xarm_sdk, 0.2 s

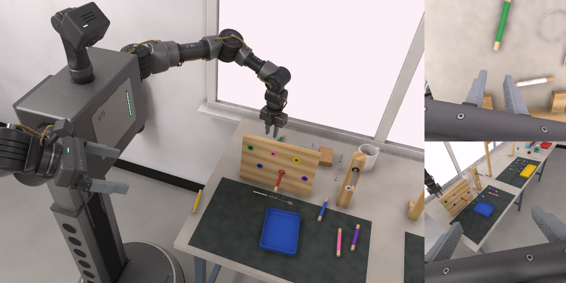R 334 -301 634, 71 50 -50, 62 -77 11, 110. L 537 527 118, 1 4 -100, 95 -32 0, 27. Base. Camera 693 -747 1204, -24 70 -67, 94 33 1
right.set_servo_cartesian([334.2, -300.5, 633.8, 168.0, -59.4, 49.2])
right.set_gripper_position(850)
left.set_servo_cartesian([537.3, 526.5, 118.1, -180.0, -2.3, 71.4])
left.set_gripper_position(212)
base.move(0.0, 0.0, 0.0)

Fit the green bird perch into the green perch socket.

right.set_servo_cartesian([334.8, -299.9, 633.8, 168.0, -59.4, 49.2])
left.set_servo_cartesian([538.5, 535.4, 84.0, -179.9, -2.3, 71.0])
left.set_gripper_position(263)
